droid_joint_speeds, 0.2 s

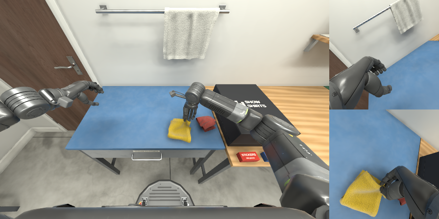R joints 62 31 -68 94 55 -93 69, 466 -123 238, -41 10 -91, 88 -21 -42, 0, tips 16 42 123, 21 56 126, 4 54 124, -12 49 122, -28 51 109. L joints 75 89 -77 125 56 -31 47, 459 312 424, 38 -24 -89, -89 15 -42, 46, tips 15 -16 125, 21 -77 126, 4 -78 126, -12 -78 122, -28 -80 110. Torso joints 342. Base. Head 0 48. Camera 76 2 773, 66 0 -75, 0 -100 0

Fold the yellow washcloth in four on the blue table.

[-0.07, -0.01, 0.00, -0.01, -0.04, 0.03, 0.09, 1.00, 0.000, 0.000, 0.000, 0.000, 0.000, 0.000, 0.000, 0.000, 0.000, 0.000, 0.000, 0.000, 0.000, 0.000, 0.000, 0.00, 0.00, 0.00, 0.00, 0.00, 0.00, 0.00, 0.52, 0.000, 0.000, 0.000, 0.000, 0.000, 0.000, 0.000, 0.000, 0.000, 0.000, 0.000, 0.000, 0.000, 0.000, 0.000, 0.000, 0.000, 0.000, 0.00, 0.00, 0.00]
